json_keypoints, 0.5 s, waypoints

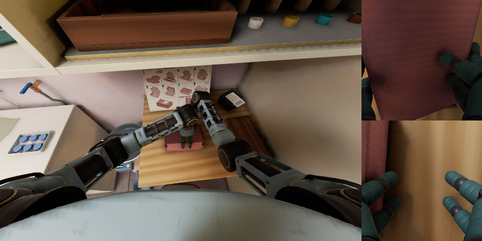R 539 -19 906, 4 36 -93, 98 17 11, 56, tips 19 -36 131, 19 36 131, -19 36 131, -19 -36 131. L 411 -26 948, 10 1 -100, 99 5 10, 82, tips 18 28 130, 19 -70 128, -19 -71 128, -19 43 134. Base. Head 0 58. Camera 124 0 1556, 53 0 -85, 0 -100 0
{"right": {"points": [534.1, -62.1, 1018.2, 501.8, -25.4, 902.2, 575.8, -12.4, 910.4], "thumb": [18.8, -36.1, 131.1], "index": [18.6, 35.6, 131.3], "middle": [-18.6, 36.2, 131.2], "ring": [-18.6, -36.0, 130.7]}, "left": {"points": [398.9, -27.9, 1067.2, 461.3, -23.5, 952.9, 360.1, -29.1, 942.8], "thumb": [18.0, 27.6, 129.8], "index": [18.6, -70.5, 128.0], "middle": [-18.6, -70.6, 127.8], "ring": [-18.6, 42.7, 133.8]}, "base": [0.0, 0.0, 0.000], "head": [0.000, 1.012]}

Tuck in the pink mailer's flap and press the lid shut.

{"right": {"points": [532.9, -62.2, 1017.6, 500.7, -25.3, 901.5, 575.6, -12.3, 910.1], "thumb": [18.9, -36.5, 131.1], "index": [18.6, 36.0, 131.3], "middle": [-18.6, 36.0, 131.4], "ring": [-18.6, -36.7, 130.6]}, "left": {"points": [400.0, -27.2, 1065.0, 464.3, -23.5, 949.3, 352.7, -30.1, 941.4], "thumb": [20.2, 46.7, 132.0], "index": [18.6, -63.8, 130.0], "middle": [-18.6, -62.7, 130.6], "ring": [-18.6, 36.6, 132.1]}}
